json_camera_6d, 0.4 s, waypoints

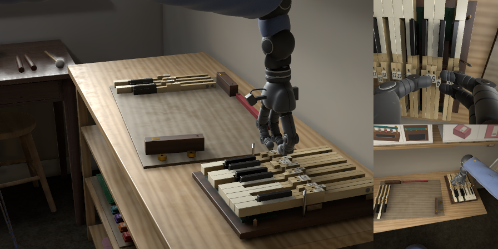R 225 62 1519, 6 94 33, -31 -30 90, 14, tips 0 -19 158, 15 18 160, -15 18 161. Base. Camera 714, -1 -93 -37
{"arm": {"position": [0.225, 0.062, 1.519], "rotation": [-0.949, 0.154, -0.276, -0.312, -0.300, 0.902], "gripper": 0.014, "thumb": [0.000, -0.019, 0.158], "index": [0.015, 0.018, 0.160], "middle": [-0.015, 0.018, 0.161]}, "base": [0.000, 0.000, 0.000]}

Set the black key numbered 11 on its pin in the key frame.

{"arm": {"position": [0.169, 0.010, 1.656], "rotation": [-0.954, 0.134, -0.267, -0.297, -0.323, 0.899], "gripper": 0.014, "thumb": [0.000, -0.019, 0.158], "index": [0.015, 0.017, 0.160], "middle": [-0.015, 0.017, 0.161]}, "base": [0.000, 0.000, 0.000]}
